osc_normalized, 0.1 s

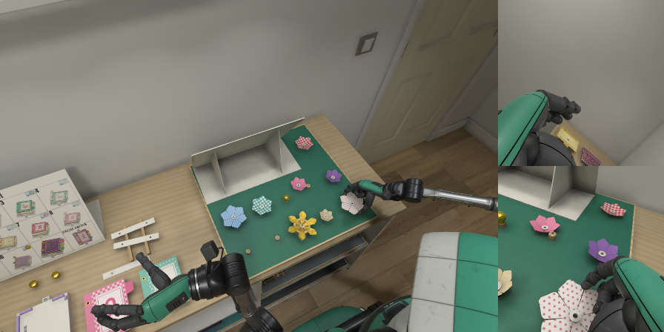R 466 -206 869, 0 42 -91, 100 1 1, 51, tips 15 1 124, 15 90 125, 7 44 71, -10 41 63, -21 39 57. L 383 527 1248, 73 67 -14, 65 -74 -16, 96, tips 15 12 123, 21 -106 124, 4 -106 125, -13 -107 122, -28 -104 102. Base. Camera 141 351 1829, 54 -23 -81, -42 -91 -2

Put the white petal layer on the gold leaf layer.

[-0.006, 0.034, 0.031, 0.000, 0.000, -0.042, 0.03, 0.000, 0.000, 0.000, 0.000, 0.000, 0.000, 0.000, 0.000, 0.000, 0.000, 0.000, 0.000, 0.000, 0.000, 0.000, 0.000, 0.000, 0.000, 0.000, 0.000, 0.000, -1.00, 0.000, 0.000, 0.000, 0.000, 0.000, 0.000, 0.000, 0.000, 0.000, 0.000, 0.000, 0.000, 0.000, 0.000, 0.000, 0.000, 0.000, 0.000]
